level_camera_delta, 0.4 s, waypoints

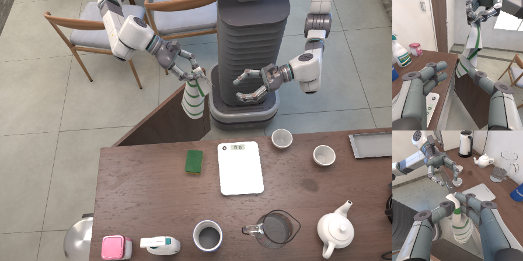R -65 790 572, 76 59 -29, -36 1 -93, 0, tips 0 -7 143, 12 4 145, -12 5 145. L 79 867 554, -96 24 -17, -18 -1 98, 39, tips 0 29 145, 12 -27 146, -12 -27 146. Camera 1971, -8 91 42, 100 8 0

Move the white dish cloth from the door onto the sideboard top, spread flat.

R507496498499493499500t500517491i500486493m500485492 L492501500499500500501t500500500i500500500m500500500
